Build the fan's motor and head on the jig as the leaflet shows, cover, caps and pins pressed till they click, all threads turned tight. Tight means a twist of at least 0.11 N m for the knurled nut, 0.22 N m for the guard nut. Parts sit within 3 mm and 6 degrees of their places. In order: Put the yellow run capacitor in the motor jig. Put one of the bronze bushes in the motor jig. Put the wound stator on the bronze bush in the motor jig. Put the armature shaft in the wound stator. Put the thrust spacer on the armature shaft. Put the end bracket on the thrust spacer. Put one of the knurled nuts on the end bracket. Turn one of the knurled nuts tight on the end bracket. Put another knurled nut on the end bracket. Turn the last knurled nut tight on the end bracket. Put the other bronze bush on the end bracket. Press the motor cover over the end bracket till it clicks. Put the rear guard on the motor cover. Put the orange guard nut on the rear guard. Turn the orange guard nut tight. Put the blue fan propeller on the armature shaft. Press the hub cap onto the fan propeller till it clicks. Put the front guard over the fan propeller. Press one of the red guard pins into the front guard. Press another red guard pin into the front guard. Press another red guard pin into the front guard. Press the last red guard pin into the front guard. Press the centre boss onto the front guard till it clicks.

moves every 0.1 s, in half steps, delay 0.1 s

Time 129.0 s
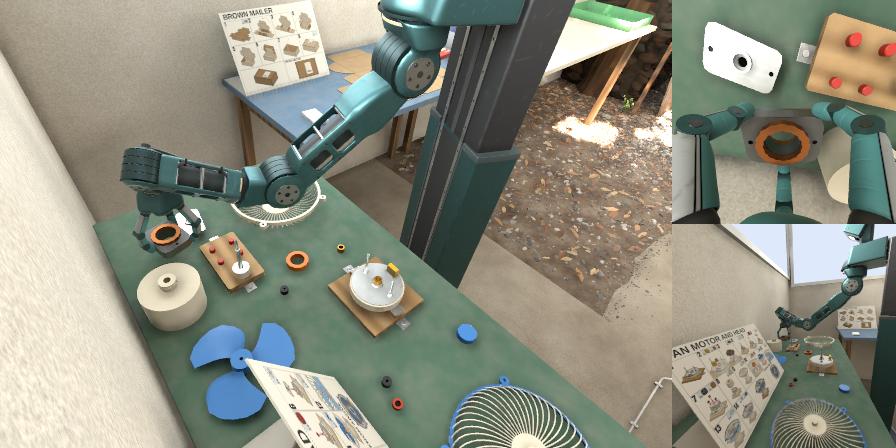C544 R416660399500600501537501407083t500453652i540523652m451528653e479625407

R501492502t499519496i467491490m541478487
R501486502i467492490m541478487e500492500
R501476502t499518496i467492490m541478487e500482500
R500468500t499518496i467492490m541478487e500470500
R502460499t499518496i467493490m541478487e500462500
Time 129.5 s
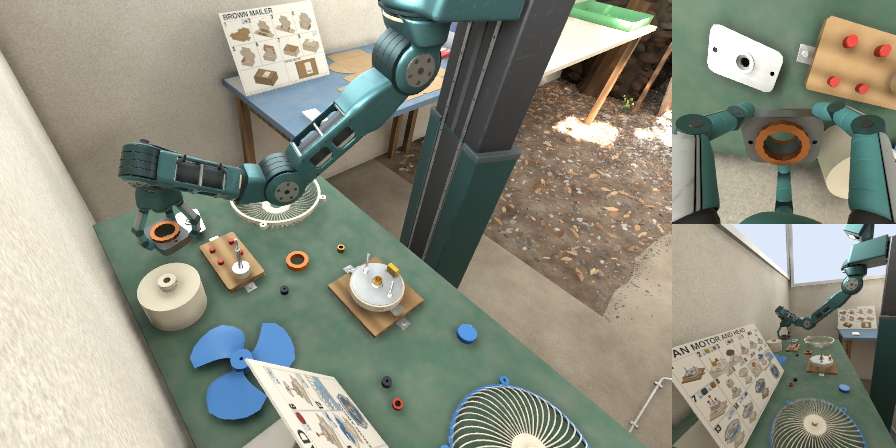C544 R416657399500600501537501407083t500453652i540523652m451528653e479622407

R502450499t499518496i467493490m541478487e500456500
R502442499i467493490m541478487e497454500
R501444502t499517497i467494491m541478488e497454500
R501450502t499517497i467494491m541478488e500456500
R501454502t499517497i467495491m541478488e500456500
